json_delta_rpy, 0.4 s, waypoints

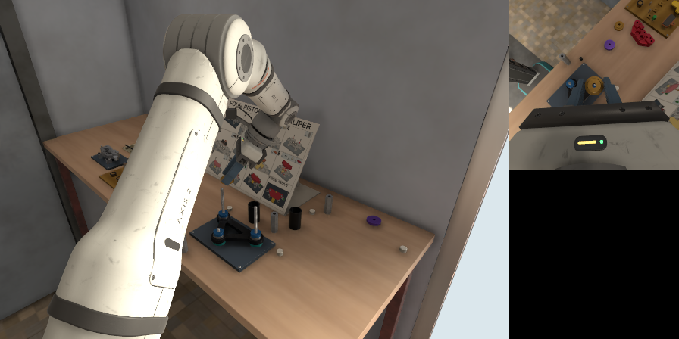R 570 306 161, -40 45 -80, 75 66 0, 35. Base. Camera 46 -217 571, 68 56 -47, 63 -78 -1

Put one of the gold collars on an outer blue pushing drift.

{"arm": {"position": {"x": -11.1, "y": 10.2, "z": -10.6}, "rotation": {"roll": 0.0, "pitch": 0.0, "yaw": 3.5}, "grip": 0.28}, "base": {"forward": 0.1, "left": 0.0, "turn_left": 0.0}}
